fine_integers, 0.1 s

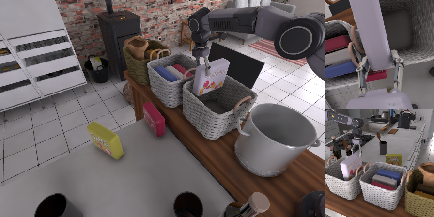R 429 -433 1272, -19 -18 -97, -66 75 -1, 48. Camera 479 195 1624, 14 -71 -69, -98 -18 -1
42924,-43258,127201,10192,-27083,1438,4822

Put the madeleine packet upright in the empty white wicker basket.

42877,-43170,122901,10225,-27038,1460,3785
